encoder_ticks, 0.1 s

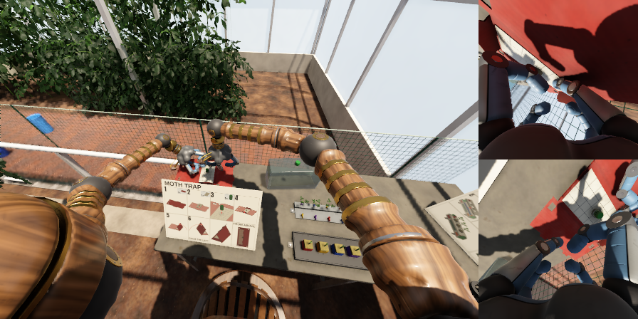R joints -4 79 -95 69 81 -81 66, 665 217 920, 0 0 -100, 99 16 0, 10, tips 0 2 177, 33 0 133, 0 31 134, -33 0 134. L joints 61 61 -91 65 108 -71 -88, 734 366 833, 9 -67 -74, -9 73 -68, 11, tips 0 -4 176, 35 0 132, 0 -34 132, -34 0 132. Torso joints 388. Base. Camera 114 17 1631, 66 12 -74, 17 -98 0
2000,2945,964,2837,2972,1127,2796,10,0,2,177,33,0,133,0,31,134,-33,0,134,2745,2746,1015,2790,3272,1238,1042,11,0,-4,176,35,0,132,0,-34,132,-34,0,132,388,0,0,2048

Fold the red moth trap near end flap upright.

2003,2944,964,2839,2970,1131,2787,14,0,0,178,34,0,132,0,34,133,-34,0,132,2742,2742,1011,2786,3267,1240,1041,36,0,21,188,35,0,132,0,-34,132,-34,0,132,387,0,0,2048
